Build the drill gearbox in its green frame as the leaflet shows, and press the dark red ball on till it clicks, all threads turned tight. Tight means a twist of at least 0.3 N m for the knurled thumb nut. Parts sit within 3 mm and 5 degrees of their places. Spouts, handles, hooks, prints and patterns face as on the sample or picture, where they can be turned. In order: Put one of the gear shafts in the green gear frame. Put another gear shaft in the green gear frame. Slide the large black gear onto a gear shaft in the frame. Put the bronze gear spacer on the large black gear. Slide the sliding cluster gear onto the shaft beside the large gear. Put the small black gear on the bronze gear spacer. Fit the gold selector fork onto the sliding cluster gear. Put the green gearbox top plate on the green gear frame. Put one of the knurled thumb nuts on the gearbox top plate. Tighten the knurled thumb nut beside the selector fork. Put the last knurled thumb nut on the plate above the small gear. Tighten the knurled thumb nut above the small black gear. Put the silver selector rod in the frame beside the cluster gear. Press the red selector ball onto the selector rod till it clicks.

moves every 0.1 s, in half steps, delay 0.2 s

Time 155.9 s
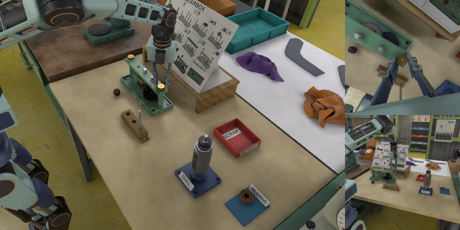C545 R494671464500600500599500484027e438568405

R498500502500498500510
hold
hold
R502500500
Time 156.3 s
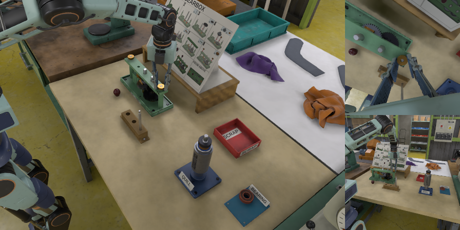C545 R494671464499600501599501483034e438568405

R502500498500496498500
R502500498500460498500
R500500500500414500500
R500502500500390500500
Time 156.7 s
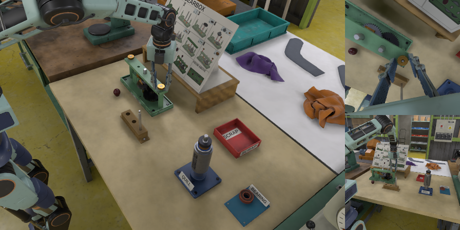C545 R494671464500600500600500496037e438568404

R500502500500384500500
R500500500500384500500
R500500500500382500500
R500500500500384500500
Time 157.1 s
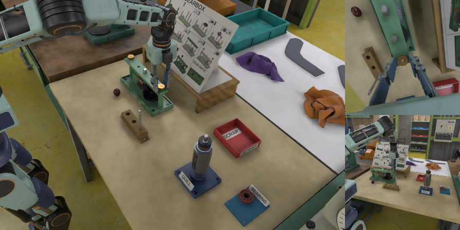C545 R494671464500600501569499572037e440573400

R500500500500382500500
R500500500500384500500
R500500500500384498500
R500500500500384498500
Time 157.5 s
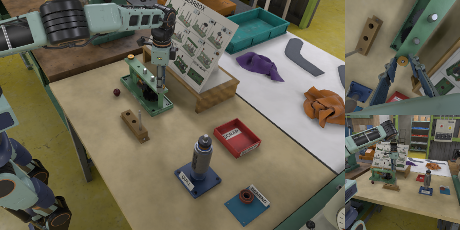C545 R494671464500600501490499599037e442578396

R500500500498384500500
R500502500498382500500e504514498
R500502500500382500500e500502498
R500500500500384500500
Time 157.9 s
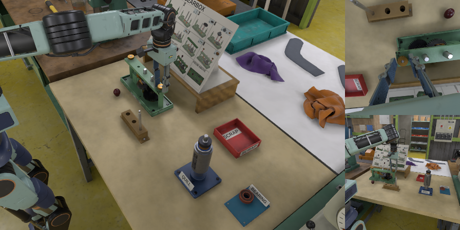C545 R494671464500600501417500556037e443582395

R500498500500382498500e500498500
R500500502500384500500
R500500500500384500500e502508498
R500502500500382500500e498494502
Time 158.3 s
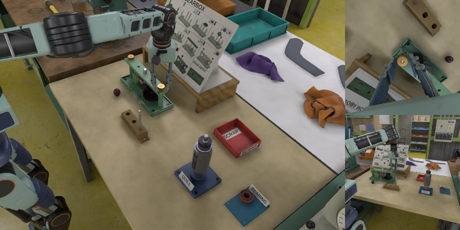C545 R494671464500600501404500473037e443582394

R500500500500384498500
R498498502500384498500e500498500
R500500500500382500500e500498502
R500500500498384500500
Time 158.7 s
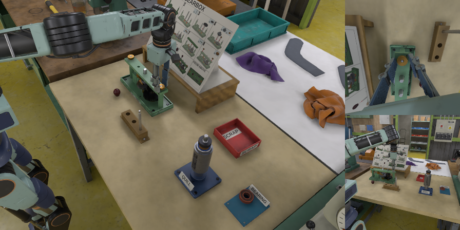C545 R494671464500600501459501409037e443582394

R500500500500388498500
R500502498500422500500
R500500498500468500500
hold
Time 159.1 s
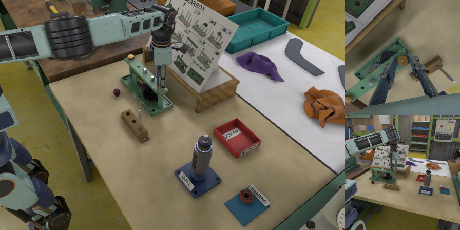C545 R494671464500600501533501406037e443584393

hold
R502500500500502500463
hold
hold
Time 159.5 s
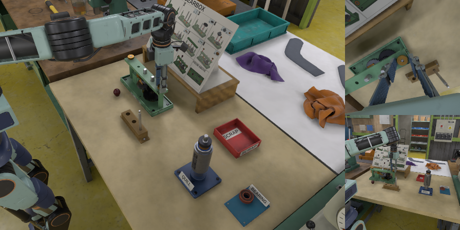C545 R494671464500600501536501407037e443584393

hold
hold
hold
R500500500500502500500
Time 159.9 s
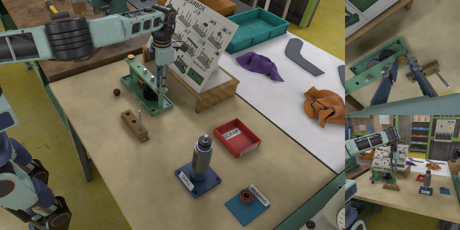C545 R494671464500600501536501407027e443584393

R498500500500536500500e494472512
R500500500500578500500
R500500500500602500500
R500500498500610500500e492474514
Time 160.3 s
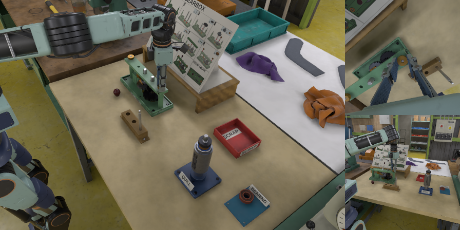C545 R494671464500600501509501400026e442580395

R500500498500608500500
R500500498500610500500
R500500498500610500500
R500500498502608500500
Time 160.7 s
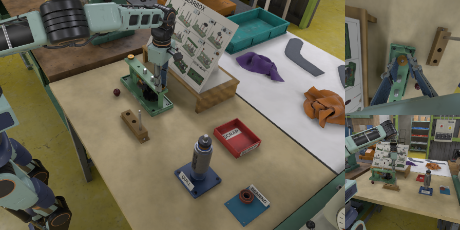C545 R494671464500600500434501425026e441576398

R498500498502608500500
R498500498500608500500
R498500498500610500500
R498500498500608500500e496488508
